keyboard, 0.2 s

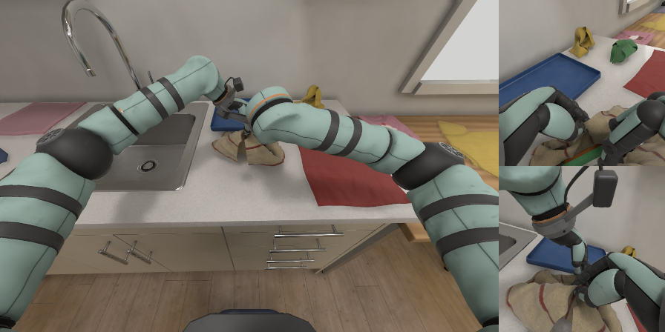R -9 278 385, -40 87 29, 34 -15 93, 0, tips 11 40 102, 19 44 105, 3 46 105. L 9 306 444, 42 83 -36, -36 -22 -91, 0, tips 6 -41 101, 17 -39 103, 4 -49 107. Base. Head 0 35. Camera 1293, 0 73 68, 100 0 0

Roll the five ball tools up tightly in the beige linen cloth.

R> r1 s11 q1 L> a1 s9 i1 q1
